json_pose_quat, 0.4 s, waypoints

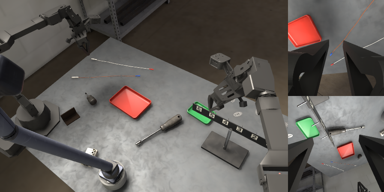R 297 -268 986, -8 37 -93, -89 39 23, 66. L 374 349 927, -1 -24 -97, 57 80 -20, 20. Camera -234 -366 1673, 51 37 -77, 49 -86 -9
{"right": {"position": [0.297, -0.268, 0.986], "rotation": [0.066, -0.521, 0.832, 0.179], "gripper": 0.066}, "left": {"position": [0.374, 0.349, 0.927], "rotation": [0.030, 0.295, 0.948, -0.117], "gripper": 0.020}}

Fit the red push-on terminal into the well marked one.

{"right": {"position": [0.260, -0.186, 0.985], "rotation": [0.052, -0.686, 0.684, 0.241]}, "left": {"position": [0.410, 0.316, 0.891], "rotation": [0.070, 0.394, 0.899, -0.179]}}
